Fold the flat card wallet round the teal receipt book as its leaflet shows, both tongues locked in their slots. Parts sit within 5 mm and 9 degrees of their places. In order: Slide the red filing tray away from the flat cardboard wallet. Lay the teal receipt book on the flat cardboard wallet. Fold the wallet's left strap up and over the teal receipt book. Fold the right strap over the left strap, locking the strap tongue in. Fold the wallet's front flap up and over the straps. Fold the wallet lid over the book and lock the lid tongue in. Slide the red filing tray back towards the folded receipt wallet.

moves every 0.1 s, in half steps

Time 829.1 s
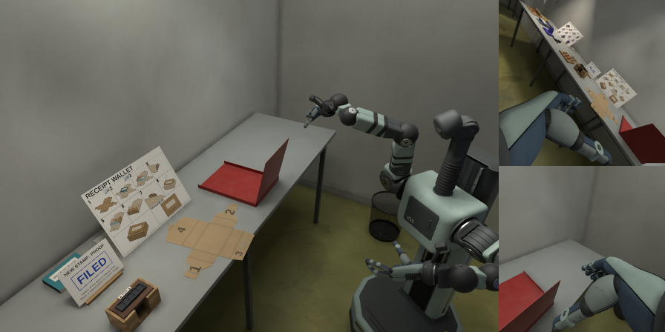C533 R556664579441579515528502596081t513490603i518589604m503590605r489590602e639655532 L590694425462510592586467539081t513510603i518411604m503411605r489410602e700700388

R503500503 L503498503
R503498503 L501496502
R500488503e497490500 L500488503e497488500
R500478503e497476500 L501476504e497476500
R501468504e498466501 L501466504e500464500
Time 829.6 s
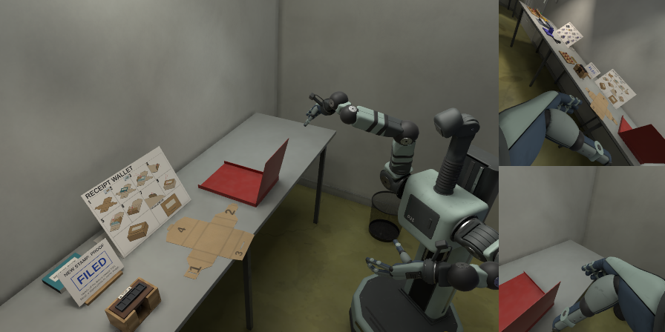C533 R556661579441579515528502596081t513490603i518589604m503590605r489590602e639652532 L590691425462510592586467539081t513510603i518411604m503411605r489410602e700698388

R504458505e497462500 L503456503e498458501
R503448503e492460496 L503446503e496454501
R501448502e492460496 L501446502e496452501
R500454503e494458499 L500452503e497454500
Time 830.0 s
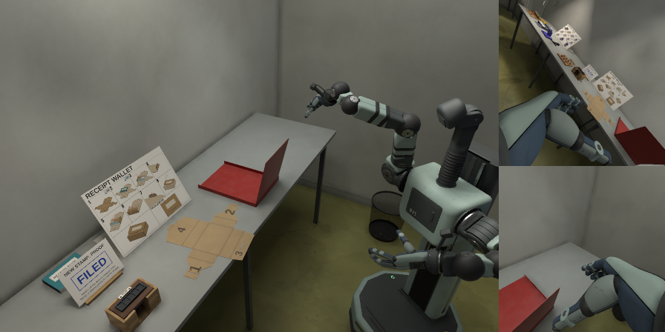C533 R556651579441579515528502596081t513490603i518589604m503590605r489590602e638644532 L590681425462510592586467539081t513510603i518411604m503411605r489410602e699688388

R501456504e497458500 L501454504e498456501
R501456504e497458500 L503456503e498456501
R503458503e497458500 L503458503e500456500
R503460503e497458500 L501458502e497458500
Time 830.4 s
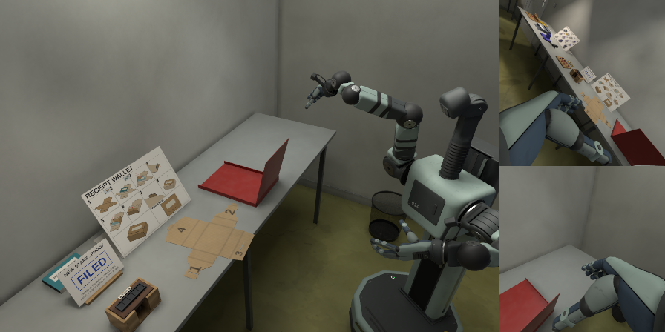C533 R556641579441579515528502596081t513490603i518589604m503590605r489590602e638635532 L590672425462510592586467539081t513510603i518411604m503411605r489410602e700679388

R501458504e497458500 L500456503e497458500
R500456503e496458498 L501454504e497456500
R501456502e496458498 L501454504e498456501
R503460503e500458500 L503458503e500458500
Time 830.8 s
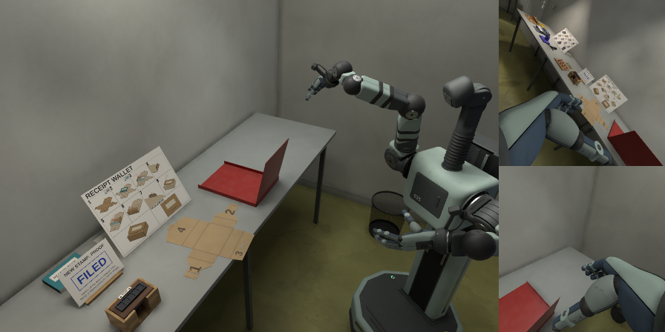C533 R556632579441579515528502596081t513490603i518589604m503590605r489590602e638625532 L590662425462510592586467539081t513510603i518411604m503411605r489410602e699670388

R501458504e497458500 L503456503e498456501
R501458504e497458500 L503456503e497456500
R503458503e497458500 L500458503e497458500
R503458503e497458500 L500458503e497458500
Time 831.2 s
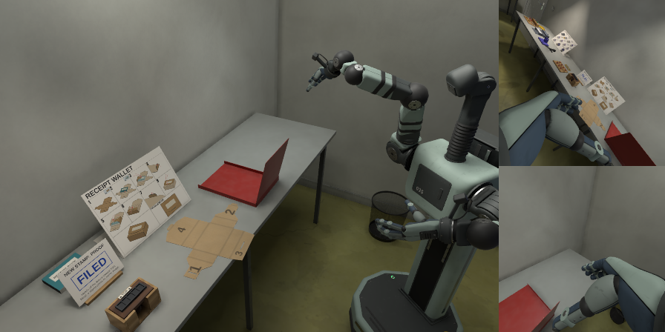C533 R556623579441579515528502596081t513490603i518589604m503590605r489590602e638616532 L590653425462510592586467539081t513510603i518411604m503411605r489410602e699660388

R501458504e497458500 L503456503e497458500
R501460504e497458500 L503456503e498456501
R501464504e501458502 L501462504e500460500
R503474503e504460502 L501472504e499466498
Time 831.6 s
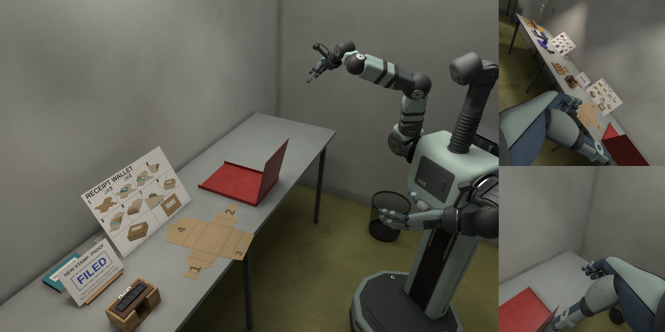C533 R556615579441579515528502596081t513490603i518589604m503590605r489590602e638607532 L590645425462510592586467539081t513510603i518411604m503411605r489410602e700652388

R503484503e504474502 L503484503e499478498
hold
hold
hold
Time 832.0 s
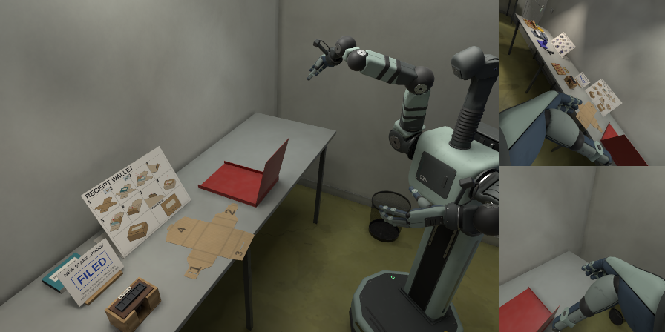C533 R556613579441579515528502596081t513490603i518589604m503590605r489590602e639604532 L590643425462510592586467539081t513510603i518411604m503411605r489410602e700649388

hold
hold
B501500499
B504500494
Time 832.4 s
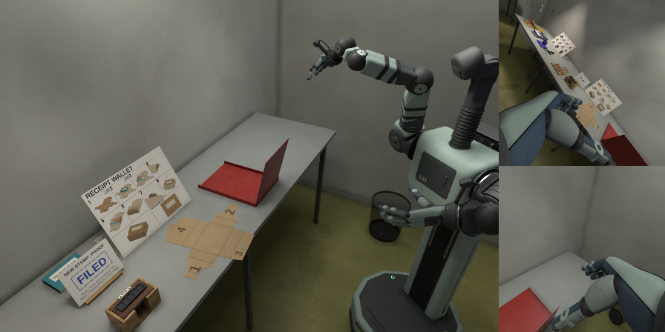C533 R556613580441579515528502596081t513490603i518589604m503590605r489590602e639604532 L590643425462510592586467539081t513510603i518411604m503411605r489410602e700649388

L500498503 B508500486
B514501478
B519501470
B524501462
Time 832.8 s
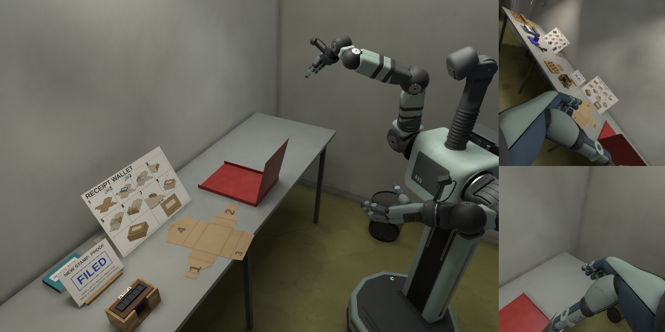C533 R555613586442579520535502594081t513490603i518589604m503590605r489590602e635604533 L578643430469510595589467532081t513510603i518411604m503411605r489410602e687649385

B528500455
B533500448
B536500442
B540500436
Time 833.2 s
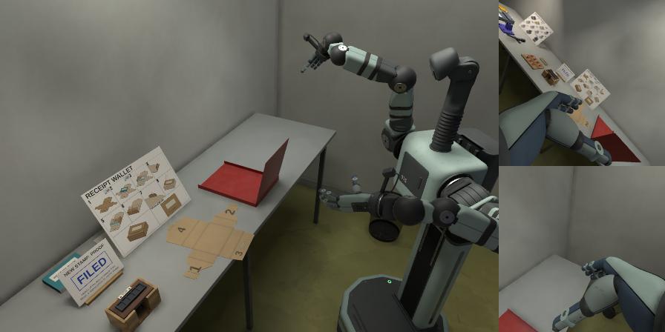C533 R555613602446579529549502587081t513490603i518589604m503590605r489590602e626604536 L552643443485510598593467518081t513510603i518411604m503411605r489410602e655649382

B543500431
B547499426
B548499423
B550499419
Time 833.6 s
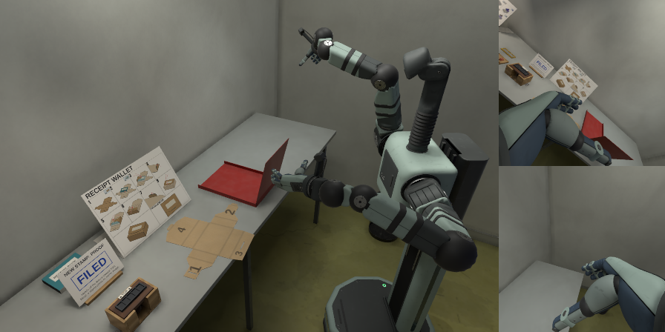C533 R559613622454579540567502574081t513490603i518589604m503590605r489590602e614604543 L521643469507510599594467497081t513510603i518411604m503411605r489410602e609649386

B551499417
B553499416
B553499416
B552499416
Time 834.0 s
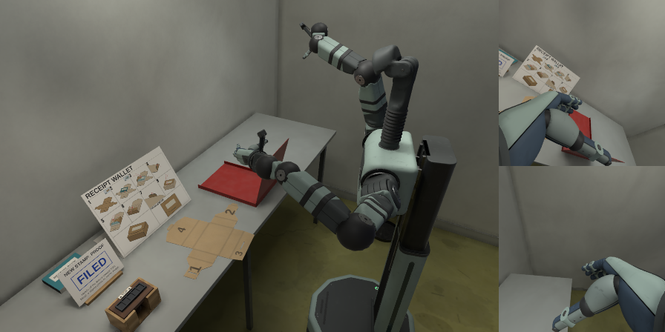C533 R569613644465579550584502555081t513490603i518589604m503590605r489590602e602604553 L494643505531510594591467473081t513510603i518411604m503411605r489410602e559649403

B552499417
B550499420
B549499422
B547499425
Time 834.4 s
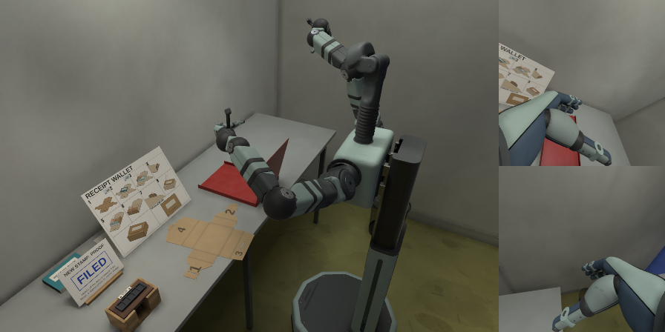C533 R583613662478579557594502533081t513490603i518589604m503590605r489590602e594604566 L477643545553510584582467452081t513510603i518411604m503411605r489410602e515649430

B544499430
B540500435
B537500440
B533500447
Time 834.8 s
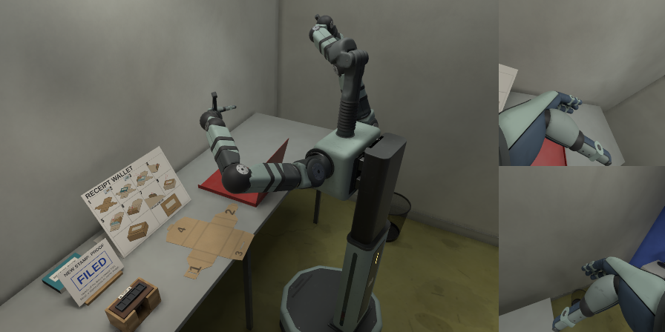C533 R597613674489579560599502515081t513490603i518589604m503590605r489590602e589604577 L471643578568510573571467438081t513510603i518411604m503411605r489410602e486649460

B529500454
R506500501 B524501461
B520501468
B515501477
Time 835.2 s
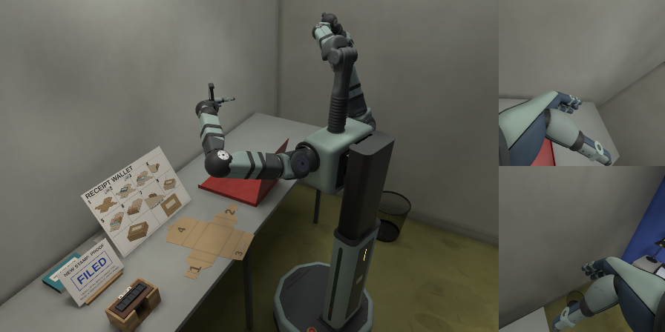C533 R606613680496579561600502504081t513490603i518589604m503590605r489590602e588604585 L470643598575510565564467431081t513510603i518411604m503411605r489410602e471649481

B509500485
B504500493
hold
hold
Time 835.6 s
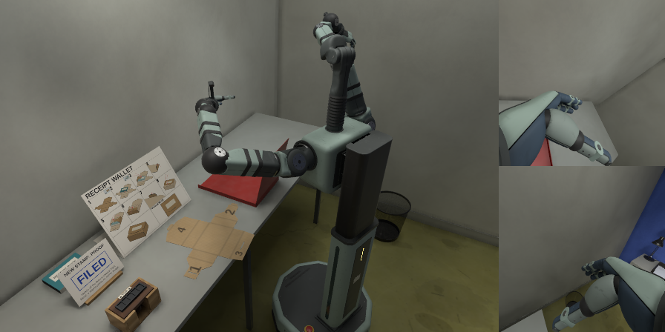C533 R608613680497579561600502502081t513490603i518589604m503590605r489590602e588604587 L470643601577510563563467429081t513510603i518411604m503411605r489410602e468649486

hold
hold
hold
hold
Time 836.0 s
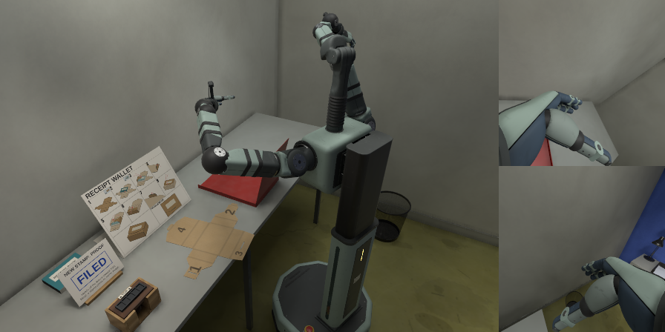C533 R607613680497579561600502502081t513490603i518589604m503590605r489590602e587604587 L470643602577510564563467429081t513510603i518411604m503411605r489410602e468649486

hold
hold
L500520500500504513500t500498501i500502501m500503500r500503500
R503500500 L496546501501508526500t500494501i500506501m500506500r500506500
